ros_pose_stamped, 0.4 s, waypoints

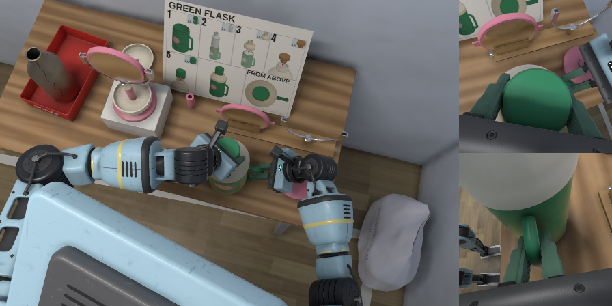R 514 -116 852, -5 73 -69, 100 6 -1, 14. L 521 -42 978, 50 -28 -82, -50 -87 -1, 64. Base. Camera 205 -124 2024, 28 7 -96, 25 -97 0
right_pose: {position: {x: 0.5140, y: -0.1161, z: 0.8525}, orientation: {x: -0.629, y: -0.668, z: -0.269, w: 0.292}}
right_gripper: {position: 0.0137}
left_pose: {position: {x: 0.5211, y: -0.0421, z: 0.9782}, orientation: {x: 0.921, y: -0.249, z: 0.291, w: 0.072}}
left_gripper: {position: 0.0638}
base: {forward: 0.0000, left: 0.0000, turn_left: 0.000}

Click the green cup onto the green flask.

right_pose: {position: {x: 0.5152, y: -0.1169, z: 0.8514}, orientation: {x: -0.629, y: -0.668, z: -0.269, w: 0.292}}
right_gripper: {position: 0.0005}
left_pose: {position: {x: 0.5222, y: -0.0421, z: 0.9771}, orientation: {x: 0.921, y: -0.250, z: 0.292, w: 0.070}}
left_gripper: {position: 0.0538}
base: {forward: 0.0000, left: 0.0001, turn_left: 0.000}
